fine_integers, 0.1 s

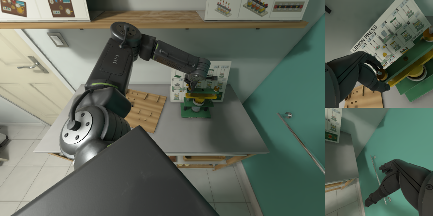R 520 -229 406, 0 0 -100, 100 0 0, 81, tips 13 -10 103, 18 89 104, 3 90 105, -11 90 102, -24 88 86. L 557 307 235, 0 0 -100, -70 -71 0, 40, tips 13 -5 105, 20 -58 105, 5 -58 105, -8 -33 55, -18 -33 50. Base. Head 48 52. Camera 104 56 663, 41 46 -79, 74 -67 0
52012,-22947,40574,-22202,-22208,18,8060,1253,-1035,10329,1775,8899,10427,330,8962,10528,-1055,8990,10218,-2367,8784,8576,55669,30713,23492,29089,-11860,-72,4045,1270,-453,10469,2001,-5763,10542,547,-5754,10508,-847,-3328,5541,-1819,-3272,5028,0,0,0,8381,9079

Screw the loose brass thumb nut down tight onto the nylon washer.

51999,-22967,40577,-22202,-22210,29,8060,1252,-1034,10329,1776,8898,10428,330,8961,10529,-1056,8989,10218,-2368,8783,8577,55661,30708,23508,29093,-11859,-74,2951,1269,-1587,10469,1999,-5679,10545,549,-5664,10513,-850,-3308,5541,-1801,-3278,5059,-1,-22,-5,8374,9078
